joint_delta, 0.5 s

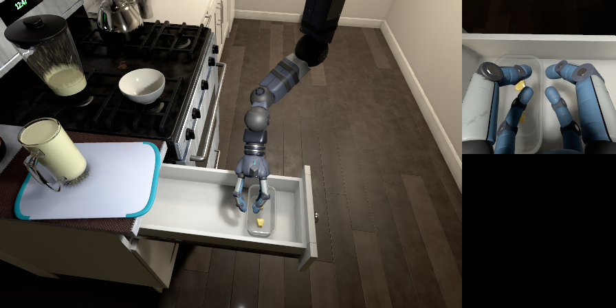R joints -47 -8 78 -40 -27 118, 81 370 93, -10 74 -66, 76 -38 -53, 32, tips 0 -24 146, 23 0 145, 0 23 146, -23 0 146. Torso joints 638. Base. Camera 68 717 774, 13 -60 -79, -97 -22 2

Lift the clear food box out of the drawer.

R457553339568585439496t500503501i496500501m500495501r504500501 B500500500
